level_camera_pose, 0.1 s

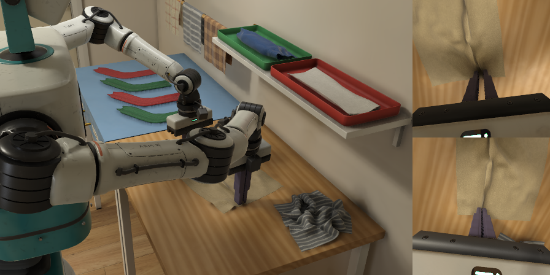R 94 759 996, -4 100 8, 84 -1 54, 2. L -38 760 1165, 4 100 -6, -81 0 -59, 13. Base. Camera 1554, 0 50 87, 100 0 0
R523690499496600508584499554002 L490690541504600494419500441013 B500500500

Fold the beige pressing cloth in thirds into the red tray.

R523691499495600507584500554005 L489691541504600494419500441011
